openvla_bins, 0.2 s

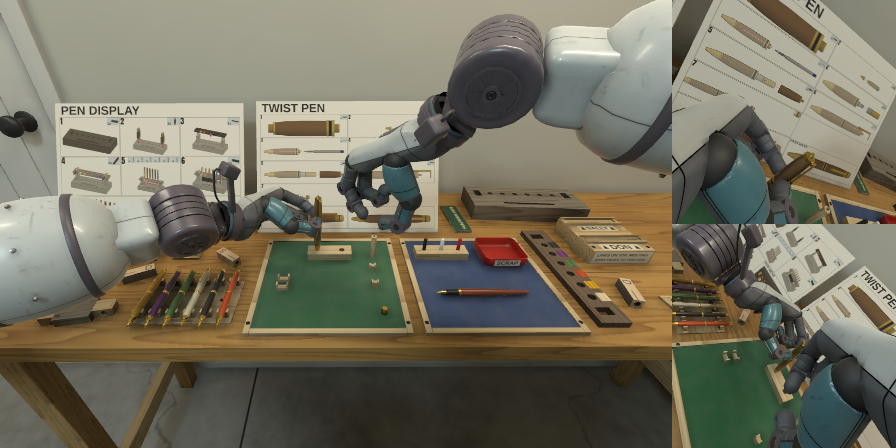R 59 -2 499, -1 84 55, -69 -40 60, 9, tips 24 37 133, 26 80 135, 9 54 93. L -29 -4 637, 90 31 29, 13 45 -89, 0, tips 24 -43 132, 27 -71 136, 9 -55 79. Base. Head 0 32. Camera 420, 0 -85 -53

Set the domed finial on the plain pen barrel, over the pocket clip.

136 151 132 127 136 132 20 128 128 128 128 128 128 128 128 128 128 128 128 128 128 128 0 128 128 128 128 128 128 128 128 128 128 128 128 128 128
